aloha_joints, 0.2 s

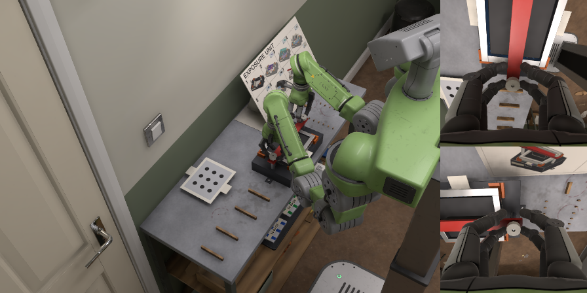R joints 14 -23 84 45 130 135 -154, 471 -295 122, 0 0 -100, 0 -100 0, 20, tips 18 -18 146, 18 18 147, -18 18 146, -18 -19 147. L joints -37 10 39 66 117 152 159, 456 -89 119, 0 -1 -100, -100 -9 0, 20, tips 19 18 146, 18 -18 146, -18 -20 147, -18 18 146. Torso joints 792. Base. Camera -134 942 1562, 41 -50 -76, -82 -56 -7
[-0.649, 0.171, 0.673, 1.153, 2.044, 2.647, 2.775, 0.16, 0.019, 0.018, 0.146, 0.018, -0.018, 0.146, -0.018, -0.020, 0.147, -0.018, 0.018, 0.146, 0.240, -0.401, 1.474, 0.778, 2.262, 2.350, -2.683, 0.16, 0.018, -0.018, 0.146, 0.018, 0.018, 0.147, -0.018, 0.018, 0.146, -0.018, -0.019, 0.147, 0.792, 0.000, 0.000, 0.000]

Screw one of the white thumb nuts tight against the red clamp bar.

[-0.653, 0.143, 0.718, 1.126, 2.058, 2.631, 2.581, 0.16, 0.019, 0.019, 0.146, 0.018, -0.018, 0.146, -0.018, -0.012, 0.145, -0.018, 0.015, 0.146, 0.247, -0.380, 1.430, 0.812, 2.250, 2.368, -2.491, 0.16, 0.018, -0.018, 0.146, 0.018, 0.018, 0.146, -0.018, 0.006, 0.142, -0.018, -0.006, 0.143, 0.791, 0.000, 0.000, 0.000]
